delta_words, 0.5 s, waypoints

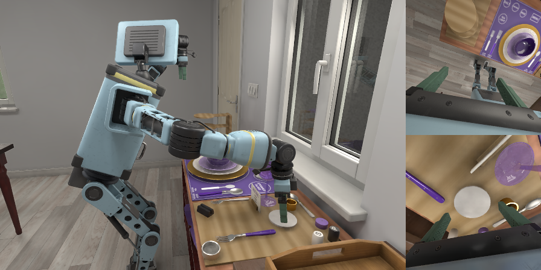R 274 466 665, 13 99 -4, 32 0 95, 109. L -126 54 1418, 0 100 0, 28 0 -96, 110. Base. Camera 524, 0 29 96, 100 1 0

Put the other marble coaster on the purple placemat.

R left 1 down 33 tipnear 1 L right 0
